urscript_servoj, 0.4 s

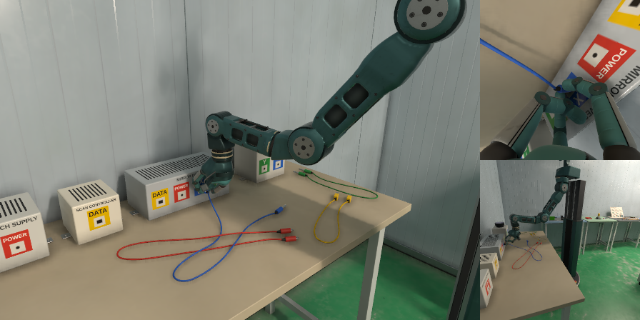R joints 3 31 69 1 -103 17, 622 -48 872, 56 -19 -81, 76 -27 59, 21, tips 0 30 106, 11 7 149, -12 7 149. Torso joints 732. Base. Camera 32 744 1324, 48 -81 -33, -86 -51 0
servoj([0.0477, 0.5343, 1.2052, 0.0201, -1.8033, 0.2930])
rq_move(219)
set_thumb([0.000, 0.030, 0.106])
set_index([0.011, 0.007, 0.149])
set_middle([-0.012, 0.007, 0.149])
set_torso([0.732])
set_base([0.000, 0.000, 0.0000])

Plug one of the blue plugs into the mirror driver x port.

servoj([0.0471, 0.5320, 1.2096, 0.0203, -1.8059, 0.2929])
rq_move(196)
set_thumb([0.000, 0.029, 0.105])
set_index([0.020, 0.012, 0.147])
set_middle([-0.021, 0.012, 0.147])
